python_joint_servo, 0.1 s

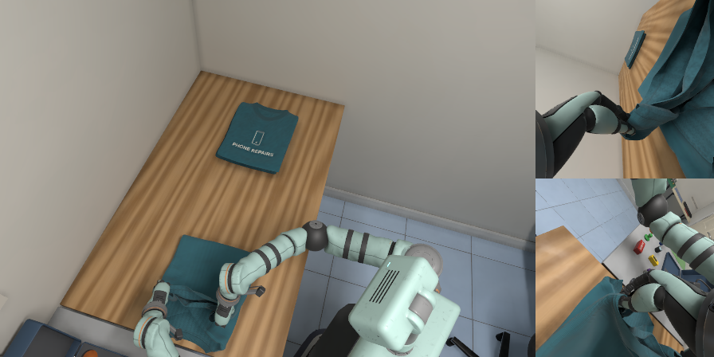R joints 91 6 -53 73 105 -100 2, 456 172 928, 19 -20 -96, -25 94 -25, 0, tips 15 43 104, 18 54 105, 4 45 106. L joints 49 43 -7 88 89 -79 -24, 652 250 929, 44 -2 -90, -47 85 -25, 0, tips 12 -35 106, 20 -43 106, 3 -43 107. Torso joints 189. Base. Camera 234 341 2061, 31 -46 -83, -78 -62 5
right.servo_j([1.585, 0.097, -0.922, 1.273, 1.826, -1.744, 0.028])
right.gripper.move(0.000)
right.move_thumb(0.015, 0.043, 0.104)
right.move_index(0.018, 0.054, 0.105)
right.move_middle(0.004, 0.045, 0.106)
left.servo_j([0.859, 0.747, -0.115, 1.530, 1.554, -1.372, -0.413])
left.gripper.move(0.000)
left.move_thumb(0.012, -0.035, 0.106)
left.move_index(0.020, -0.043, 0.106)
left.move_middle(0.003, -0.043, 0.107)
torso.move(0.189)
base.move(0.000, 0.000, 0.000)

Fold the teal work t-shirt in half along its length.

right.servo_j([1.571, 0.035, -0.959, 1.219, 1.762, -1.707, 0.014])
right.move_thumb(0.016, 0.066, 0.091)
right.move_index(0.017, 0.038, 0.099)
right.move_middle(0.004, 0.035, 0.101)
left.servo_j([0.784, 0.740, -0.081, 1.522, 1.562, -1.320, -0.501])
left.move_thumb(0.014, -0.054, 0.099)
left.move_index(0.017, -0.033, 0.102)
left.move_middle(0.004, -0.035, 0.103)
